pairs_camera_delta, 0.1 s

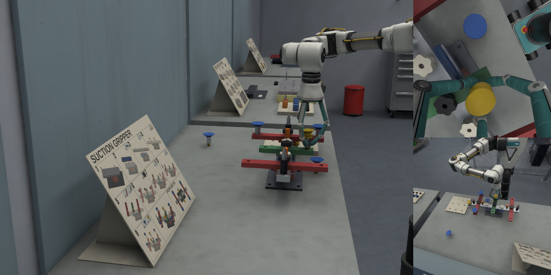R 338 17 1633, 1 96 26, 34 25 -91, 12, tips 0 -13 198, 11 6 198, -11 6 198. Base. Camera 603, 0 -96 -27

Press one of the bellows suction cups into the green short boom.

position x=+0 y=+2 z=+0 grip=-12 thumb thumb_x=+1 thumb_y=+13 thumb_z=-5 index index_x=-20 index_y=-10 index_z=-9 middle middle_x=+19 middle_y=-11 middle_z=-8 | base forward=+0 left=+0 turn_left=+0.0
